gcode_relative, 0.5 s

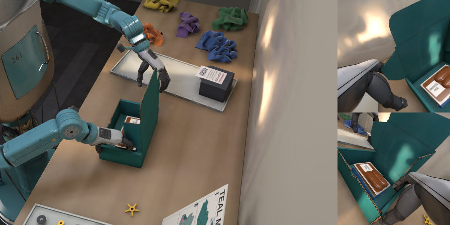R 502 -132 926, 0 19 -98, 92 39 7, 78, tips 13 0 124, 21 93 126, 4 94 125. L 537 137 994, 0 -29 -96, -100 0 0, 67, tips 15 -6 124, 21 -88 125, 4 -88 125. Base. Camera 838 -803 1883, -16 68 -72, 95 30 7

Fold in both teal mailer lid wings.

T1 G91 G1 X0.0 Y0.0 Z0.0 A0.0 B0.0 C0.0 S77.8
T1 M100 (thumb) 2.5 0.4 0.3
T1 M100 (index) 0.0 1.1 -0.9
T1 M100 (middle) -0.4 -1.6 -0.9
T2 G91 G1 X-32.8 Y-6.7 Z1.4 A-2.3 B-0.3 C0.0 S66.2
